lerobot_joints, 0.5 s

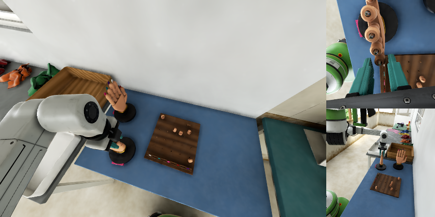R joints -107 81 95 94 -81 -86 101, 583 401 1019, 0 -1 -100, 100 2 0, 28. Torso joints 533. Base. Head 10 59. Camera 509 207 1438, 51 9 -86, 17 -99 0
{"j1.pos": -107.2, "j2.pos": 80.8, "j3.pos": 94.7, "j4.pos": 94.3, "j5.pos": -80.9, "j6.pos": -86.3, "j7.pos": 101.4, "grip.pos": 30, "t1.pos": 532.7, "forward.pos": 0.0, "left.pos": 0.0, "turn_left.pos": 0.0, "pan.pos": 9.9, "tilt.pos": 59.0}

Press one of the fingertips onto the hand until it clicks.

{"j1.pos": -103.3, "j2.pos": 81.6, "j3.pos": 94.0, "j4.pos": 100.8, "j5.pos": -81.4, "j6.pos": -87.6, "j7.pos": 94.4, "grip.pos": 30, "t1.pos": 533.6, "forward.pos": 0.2, "left.pos": 0.1, "turn_left.pos": 0.0, "pan.pos": 9.8, "tilt.pos": 58.9}
